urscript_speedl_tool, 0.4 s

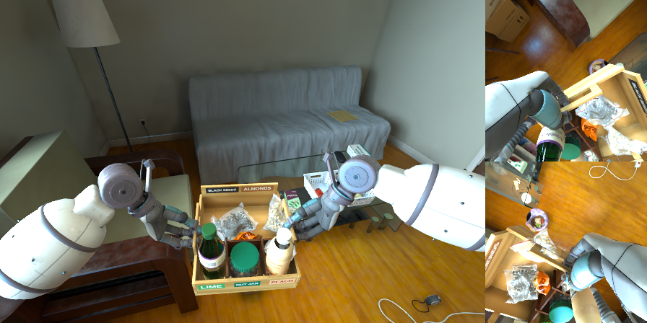R 136 538 412, -88 48 -8, 48 88 2, 4, tips 21 52 151, 30 75 154, 5 78 154. L -130 535 394, 88 47 6, 47 -88 4, 6, tips 22 -49 152, 30 -74 153, 6 -76 154. Base. Head 8 36. Camera 1541, 0 59 81, 100 0 0

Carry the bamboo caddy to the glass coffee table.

speedl(in_tool([0.000, 0.000, 0.000, 0.00, 0.00, 0.00]), a=5) # right
rq_move(255) # right
set_thumb([0.000, 0.000, 0.000]) # right
set_index([0.000, 0.000, 0.000]) # right
set_middle([0.000, 0.000, 0.000]) # right
speedl(in_tool([0.000, 0.000, 0.000, 0.00, 0.00, 0.00]), a=5) # left
rq_move(254) # left
set_thumb([0.000, 0.000, 0.000]) # left
set_index([0.000, 0.000, 0.000]) # left
set_middle([0.000, 0.000, 0.000]) # left
set_base([0.000, 0.000, 0.000])
set_head([0.00, 0.00])
